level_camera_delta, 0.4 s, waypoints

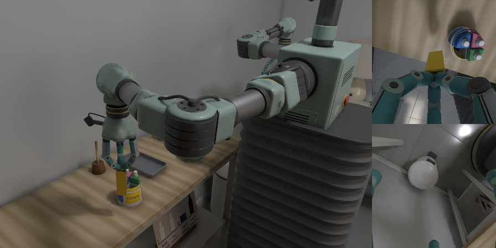R 503 428 1579, 1 100 0, -59 0 -81, 142, tips 0 -82 147, 71 41 147, -71 41 147. L -161 470 734, 0 100 0, -21 0 98, 5, tips 0 10 145, 8 -5 145, -10 -6 145. Base. Camera 657, 2 42 91, 100 -4 0

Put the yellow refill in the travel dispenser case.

R500500500 L508489533500614500495t500488493i483509489m517509489 B500500500
